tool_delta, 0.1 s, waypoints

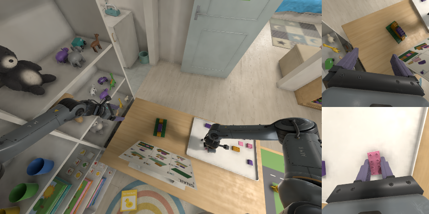R 374 867 136, 29 96 -3, -9 0 -100, 31. L -283 656 327, 49 83 27, 53 -4 -85, 94. Base. Camera 891, 0 87 50, 100 0 0

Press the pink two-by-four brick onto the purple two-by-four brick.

R501500500500500500469 B500500500
